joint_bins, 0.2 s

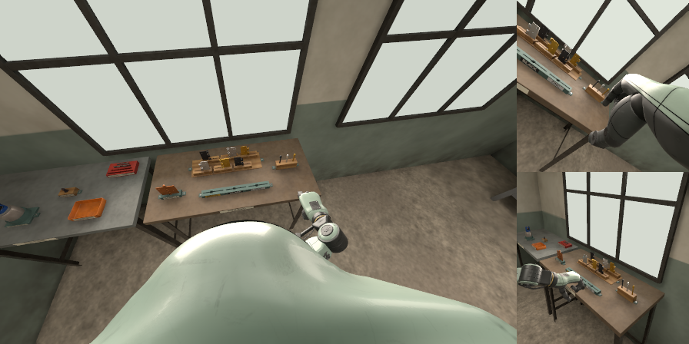R joints 68 -11 124 47 -83 -60, 371 -272 1052, 30 -9 -95, 95 -3 30, 45, tips 19 13 149, 19 100 150, 8 53 90, -13 48 80. Torso joints 826. Base. Camera 98 -15 1795, 55 -11 -83, -19 -98 0

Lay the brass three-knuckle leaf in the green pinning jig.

129 128 128 129 127 127 98 128 128 128 128 128 128 128 128 128 128 128 128 128 166 129 143
